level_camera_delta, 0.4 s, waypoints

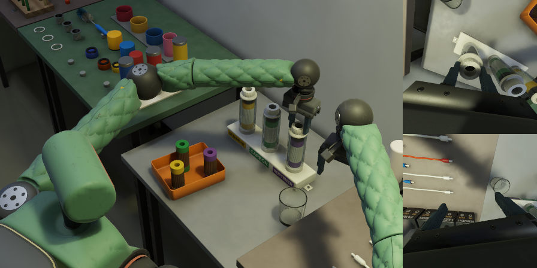R 347 1060 1054, 0 100 0, -81 0 58, 110. L 290 1170 1400, 0 100 0, -75 0 66, 44. Camera 1292, -1 65 76, 100 2 0

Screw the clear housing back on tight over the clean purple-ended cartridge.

R500500499500500500500 L499500499500504500517
